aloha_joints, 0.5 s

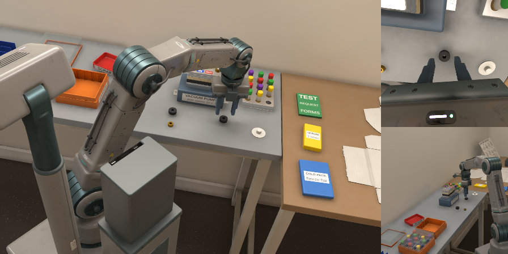R joints 106 19 10 91 -3 71 -51, -15 -492 50, 0 1 -100, -70 -71 0, 39. Torso joints 306. Base. Camera -530 353 931, 43 -56 -70, -73 -67 9
[1.851, 0.328, 0.166, 1.587, -0.058, 1.237, -0.895, 0.36, 0.306, 0.000, 0.000, 0.000]

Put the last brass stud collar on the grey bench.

[1.748, 0.325, 0.095, 1.317, -0.036, 1.507, -0.076, 0.28, 0.307, 0.000, 0.000, 0.000]
